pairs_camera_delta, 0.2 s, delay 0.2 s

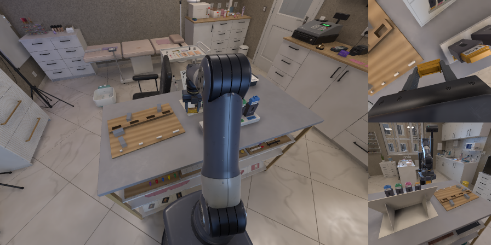R 46 -73 780, 0 67 74, 99 -7 7, 53. Base. Head -18 48. Camera 1575, 0 -67 -74

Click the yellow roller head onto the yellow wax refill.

position x=+91 y=-31 z=-26 rotation rx=-0.1 ry=-6.6 rz=-7.8 grip=-10 | base forward=+0 left=+0 turn_left=+0.0
